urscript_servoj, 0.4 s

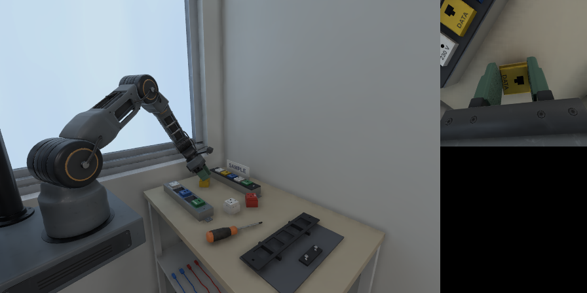R joints -21 51 91 -54 42 -62, 589 89 54, 33 -46 -82, -82 -58 0, 37. Torso joints 520. Base. Camera -28 -588 438, 70 66 -26, 68 -73 -2
servoj([-0.3602, 0.8901, 1.5930, -0.9499, 0.7402, -1.0775])
rq_move(154)
set_torso([0.520])
set_base([0.000, 0.000, 0.0000])

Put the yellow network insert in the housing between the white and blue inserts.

servoj([-0.3578, 0.8427, 1.6365, -0.9675, 0.7140, -1.0962])
rq_move(255)
set_base([0.000, 0.000, 0.0003])
